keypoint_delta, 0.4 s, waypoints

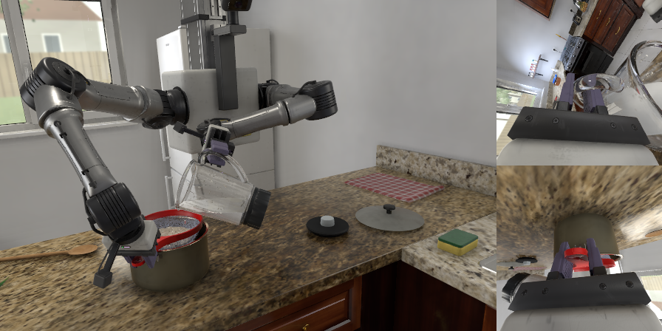R -246 375 692, 6 86 50, -99 0 11, 26. L -81 188 831, 18 12 -98, -35 93 5, 19. Base. Camera 1408, -1 25 97, 100 5 0

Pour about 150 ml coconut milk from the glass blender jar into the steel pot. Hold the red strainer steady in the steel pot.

R500500499475500503525500498 L496497500508478499493513501 B500500500
